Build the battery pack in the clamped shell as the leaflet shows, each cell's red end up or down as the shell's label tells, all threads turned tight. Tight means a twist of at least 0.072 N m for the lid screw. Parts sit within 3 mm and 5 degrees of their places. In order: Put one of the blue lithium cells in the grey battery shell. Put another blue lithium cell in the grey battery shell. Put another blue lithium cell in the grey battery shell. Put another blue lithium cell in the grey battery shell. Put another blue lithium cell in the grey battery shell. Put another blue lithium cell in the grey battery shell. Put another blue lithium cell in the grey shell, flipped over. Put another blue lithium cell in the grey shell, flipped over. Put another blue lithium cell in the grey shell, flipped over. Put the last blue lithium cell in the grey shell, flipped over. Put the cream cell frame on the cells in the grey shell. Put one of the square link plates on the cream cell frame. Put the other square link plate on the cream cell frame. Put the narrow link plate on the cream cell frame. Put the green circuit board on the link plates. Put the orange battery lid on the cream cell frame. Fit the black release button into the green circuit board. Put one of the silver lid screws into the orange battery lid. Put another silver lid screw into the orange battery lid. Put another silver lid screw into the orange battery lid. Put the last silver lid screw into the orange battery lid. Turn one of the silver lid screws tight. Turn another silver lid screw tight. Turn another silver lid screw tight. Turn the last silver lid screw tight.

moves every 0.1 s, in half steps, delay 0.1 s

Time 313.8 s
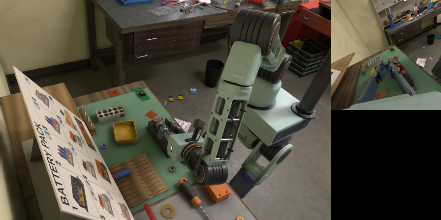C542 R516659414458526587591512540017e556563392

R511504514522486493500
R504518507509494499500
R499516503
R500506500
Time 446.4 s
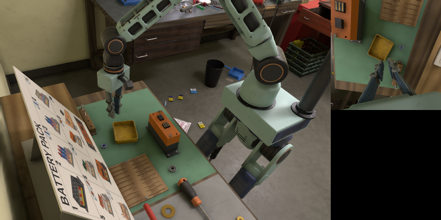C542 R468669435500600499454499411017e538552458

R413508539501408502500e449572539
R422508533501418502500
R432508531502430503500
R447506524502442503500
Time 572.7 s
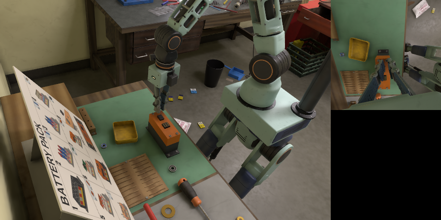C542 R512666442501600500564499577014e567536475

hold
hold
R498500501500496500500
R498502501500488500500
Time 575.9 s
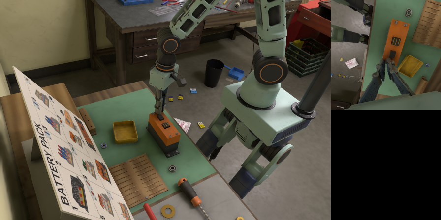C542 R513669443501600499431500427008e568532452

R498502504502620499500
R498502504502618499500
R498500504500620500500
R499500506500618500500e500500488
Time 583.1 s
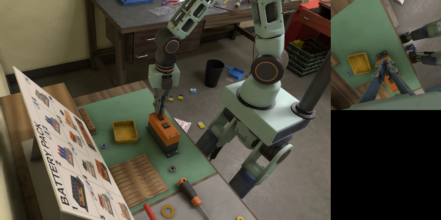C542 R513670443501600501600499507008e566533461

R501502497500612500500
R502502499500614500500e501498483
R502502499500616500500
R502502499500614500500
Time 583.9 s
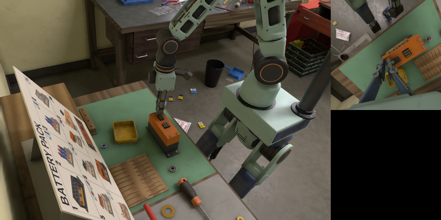C542 R513670443501600501496501400008e567532452

R502502499500612500500
R502502499500612500500
R502502499500614500500
R502502499500612500500e498500489
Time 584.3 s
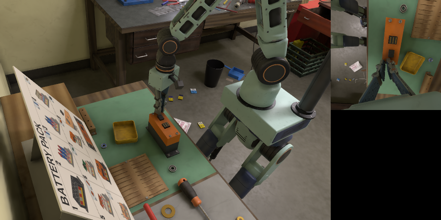C542 R513669442501600501423501436008e568532448

R502502499500614500500
R502502499500614500500
R502502499500612500500
R502502499502612499500
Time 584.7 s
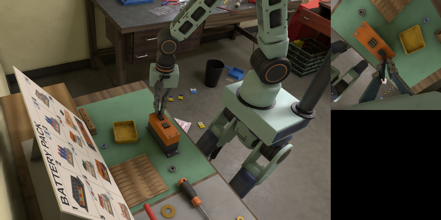C542 R513669442501600500400501505008e568532446

R502502499502614499500
R502502499500612500500
R502502499501614502500
R500502500501604502500
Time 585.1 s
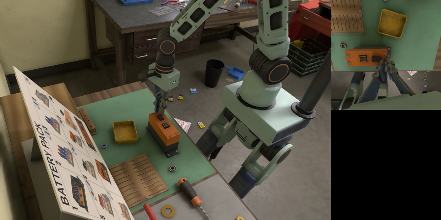C542 R513670442501600500446500584008e568532440

R500502500500566500500e500502493
hold
hold
hold
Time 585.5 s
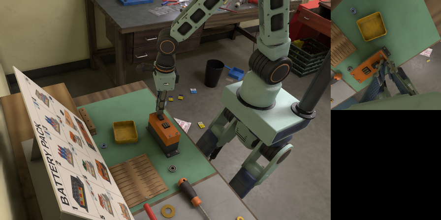C542 R513670442501600500483500599008e568533439

R500502500500500500510
R500502500500500500506
hold
R500502500
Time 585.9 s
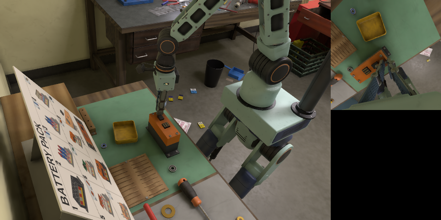C542 R513669442501600500484500599013e568533439

R500496500
R500484500
R500482500500472500500
R500488500500428500500
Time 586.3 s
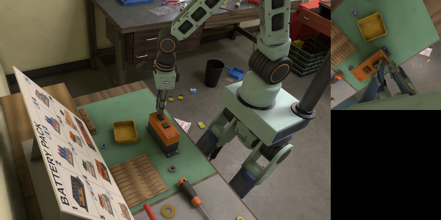C542 R513667442501600500476500597014e570532440

R498498501500398500500
R498500501499390498500
R500500500501390497500
R500500500500386500500
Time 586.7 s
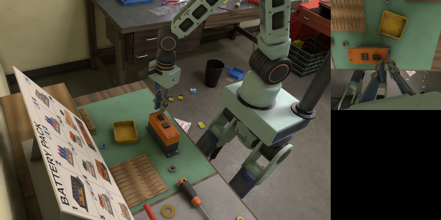C542 R513667442501600500420501560014e570531442

R499500498500386500500
R500500500499388498500
R500500500499390498500
R500500500499388498500
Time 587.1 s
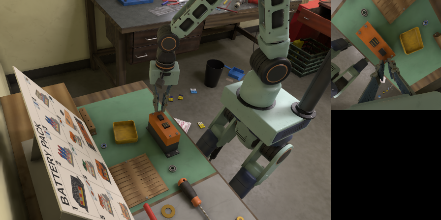C542 R513667442501600501402501480014e570531445

R500500500500386500500
R500502500500388500500
R500500500499390498500
R500500500499388498500e498500523
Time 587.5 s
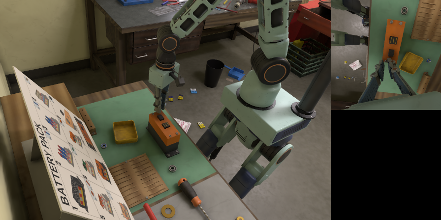C542 R513667442501600501459501409014e569531449

R500500500500388500500
R500500500500388500500
R499500498499388498500
R500500500499390498500
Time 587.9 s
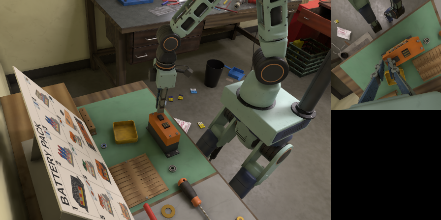C542 R512667442501600501541501409014e569532453

R500500500499388498500
R502500499500390500500
R500500500498388501500
R501500502500388500500
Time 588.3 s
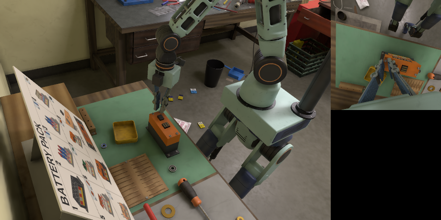C542 R513667442501600501595499468014e569532456

R500500500500386500500
R499500498499386498500
R500500500499388498500
R500500500500388500500e498506530
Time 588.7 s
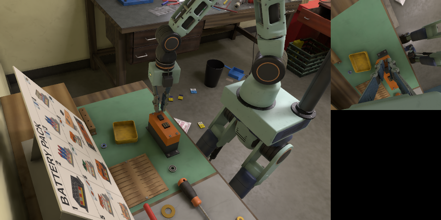C542 R512667442501600501586498551014e568533460

R500500500498390501500
R501500502498390501500
R500500500500390500500
R500500500500390500500
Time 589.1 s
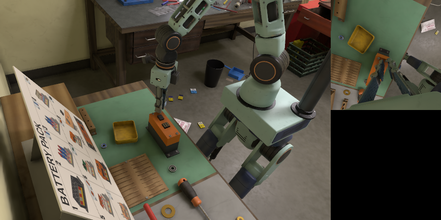C542 R513667443501600501521499598014e568534467

R500500500500412500500
R500500500500458500500
R499500498500488500500
hold
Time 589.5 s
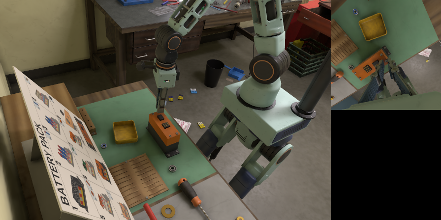C542 R512667442501600501480499598014e567535470

hold
R500506500
R500514500499502498500
R500516500
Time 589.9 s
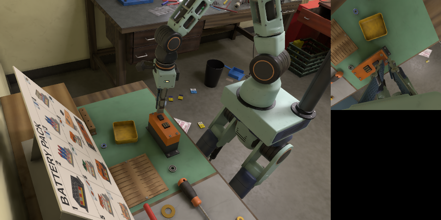C542 R512668442501600501481499598014e566536471

R500514500500500500486
R502508499
hold
hold
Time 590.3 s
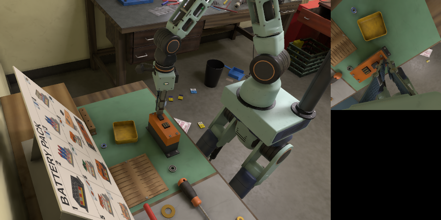C542 R512670443501600501481499598008e564536471

R501504497500508500500
R501504497500548500500
R501504497500590500500
R501504497500610500500
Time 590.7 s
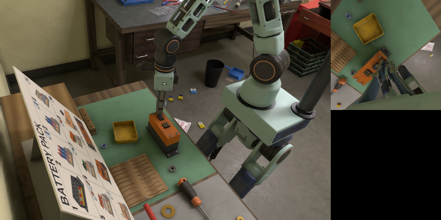C542 R512670443501600501514499599008e565535468

R501504497500614500500
R501504497500616500500
R501504497500614500500
R501504497502614499500
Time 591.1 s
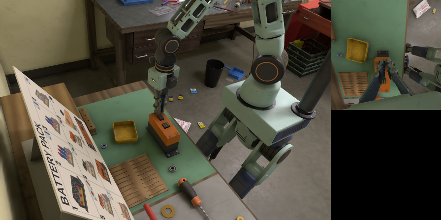C542 R512670443501600500584499555008e566534461

R501504497502616499500
R501504497500614500500
R500504496500614500500
R498504497500618500500
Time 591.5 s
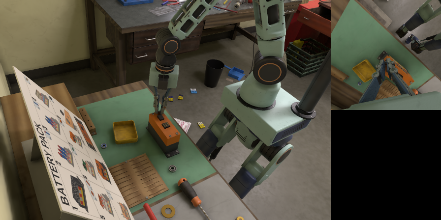C542 R513670443501600501596499472008e567533456

R498504497500614500500
R498504497500614500500
R498504497500614500500
R499504498500614500500
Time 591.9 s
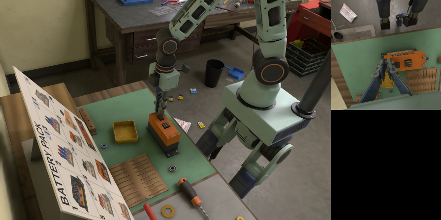C542 R513670443501600501544500410008e567532451

R499504498500618500500e497500488
R499504498502616499500
R499504498502616499500
R499504498501614502500
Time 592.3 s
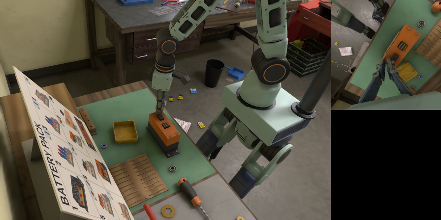C542 R513669442502600500460501408008e567532448

R499504498501616502500
R499504498500616500500
R499504498500616500500
R499504498500616500500
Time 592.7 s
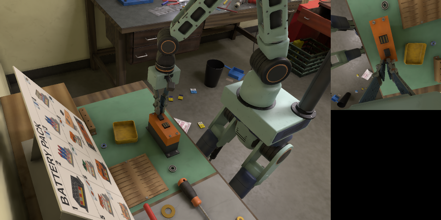C542 R513670442501600500409501459008e567532445

R500504500502618499500
R500504500502614499500
R500504500503614501500e499502484
R500504500501618502500
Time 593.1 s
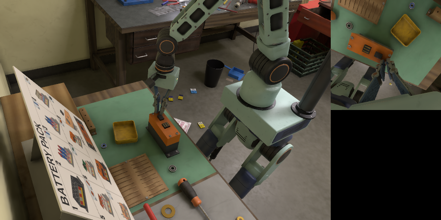C542 R513670442501600501414501550008e568533440

R500504500500618500500
R500504500500614500500
R500502500503606501500
R500502500503570501500
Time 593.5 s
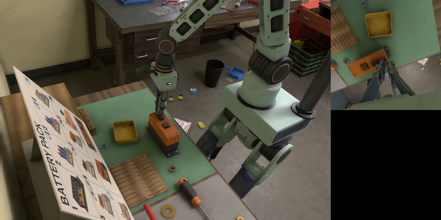C542 R512670442501600500480500598008e568533435

hold
hold
hold
R500502500500500500510
R500502500500500500506
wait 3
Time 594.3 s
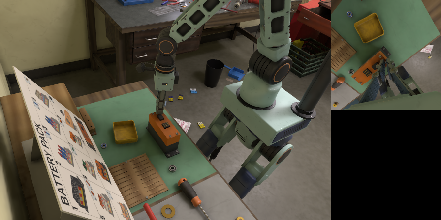C542 R512670442501600501491499600008e568533434

hold
hold
R501504497
R501498497
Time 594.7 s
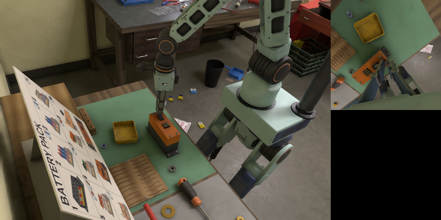C542 R512669442501600501491499600013e568533434

R500486500
R500482500499476498500
R500488500499434498500
R500498500500406500500
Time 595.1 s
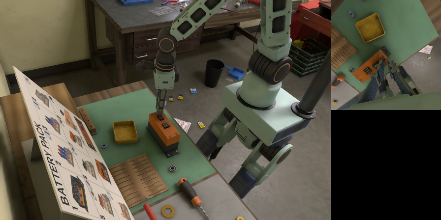C542 R513667442501600501478500598014e570532436

R500500500500396500500
R500500500499394498500
R497500499499394498500
R500500500499394498500
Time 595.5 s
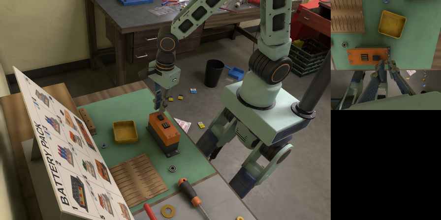C542 R512667442501600501416501554014e570532440

R500498500500394500500
R500498500497394499500
R500500500499394498500
R500500500500394500500
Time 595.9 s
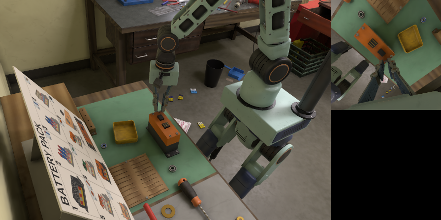C542 R512667442501600500402501479014e570531443

R500500500500394500500
R500500500499418498500
R500500500499460498500
hold
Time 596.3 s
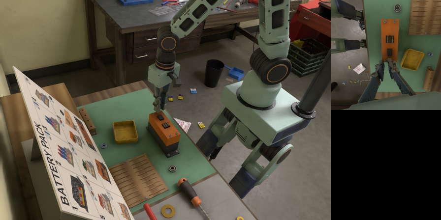C542 R512667442501600501436501423014e570531445

hold
hold
R503506501
R504512500499500503500
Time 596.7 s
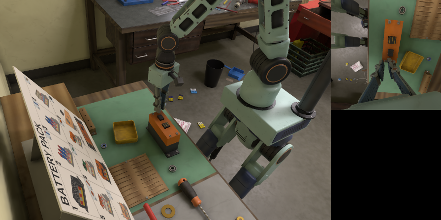C542 R513667442501600501437501422014e569531445

R503514501
R501512502500500500486
R500510500
hold
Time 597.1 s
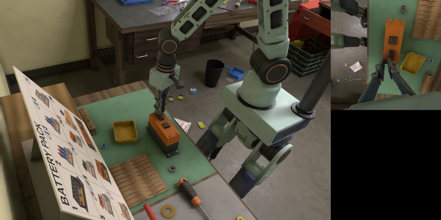C542 R513669442501600500437501422009e568532445

hold
R501500502500508500500
R501500502500542500500
R501500502500578500500
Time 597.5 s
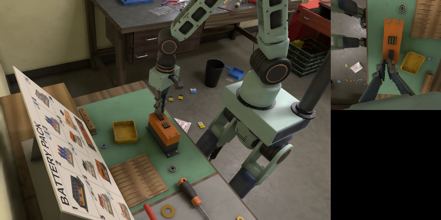C542 R513669442500600500428500430008e568532445

R501500502500598500500
R503500501500602500500
R503500501500602500500
R503500501500602500500e501500490
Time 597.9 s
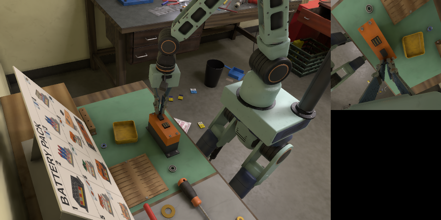C542 R513670442500600500400500497008e569532441

R503500501500600500500
R504500502500600500500
R503500501500602500500
R503500501500600500500
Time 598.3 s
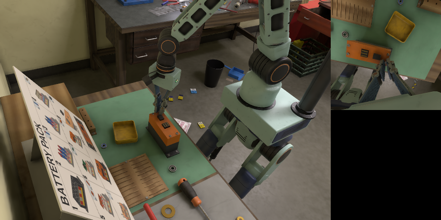C542 R513670442500600500418500558008e569532439

R502500499500600500500
R502500499500594500500
R502500499500558500500
R500500500500522500500
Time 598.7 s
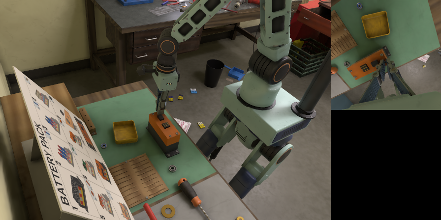C542 R513670442500600501477499597008e569533434

hold
hold
R500500500500500500510
R500500500500500500506
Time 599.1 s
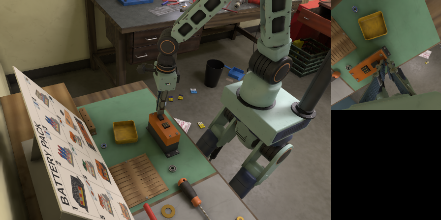C542 R513670442500600501479500598008e569533434

hold
hold
hold
hold
R500490500
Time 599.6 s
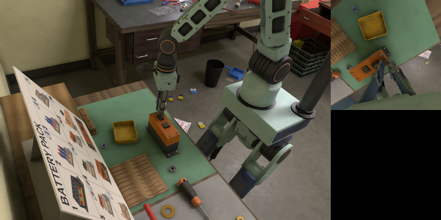C542 R513669442500600501479500598014e569533434

R500478500500498500536
R498462504500490500500
R495456508500478500500
R492462517500456500500
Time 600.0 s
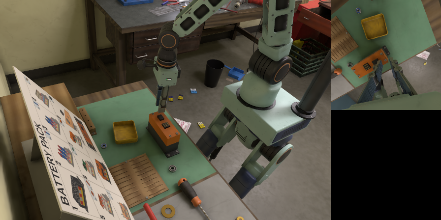C542 R513662443500600500471500596039e574530437

R487474525499436498500
R483476532501418497500
R482474535502410499500
R481472538500406500500
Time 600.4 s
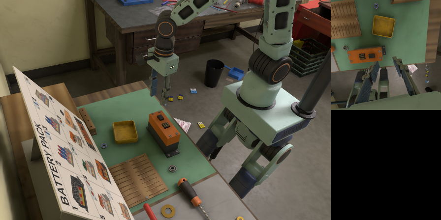C542 R509656449501600500423500564050e575530441

R481474538500408500500
R484476534500414500500
R487478527500424500500
R488482522500440500500
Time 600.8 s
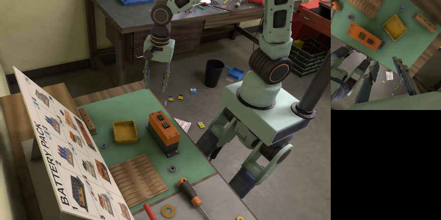C542 R506652456500600500401500512050e575529444

R490488518502452499500
R493492514500468500500
R498494508500482500500
R499498503500492500500
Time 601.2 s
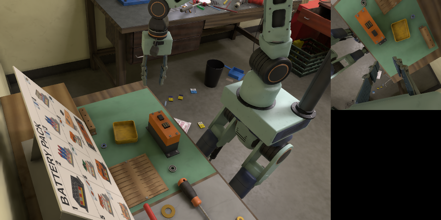C542 R504649460501600499402500480050e575530446

hold
hold
hold
hold
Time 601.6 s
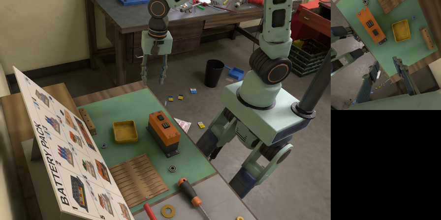C542 R504649460501600500402500479050e575530446

hold
hold
hold
hold
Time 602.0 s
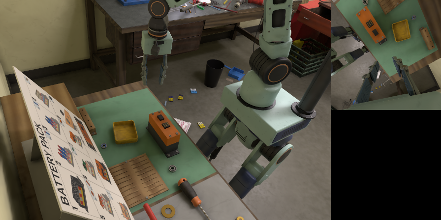C542 R504649460501600500402500479050e575530446

hold
hold
hold
hold
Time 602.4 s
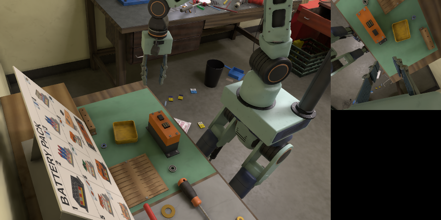C542 R504649460501600500402500479050e575530446

done
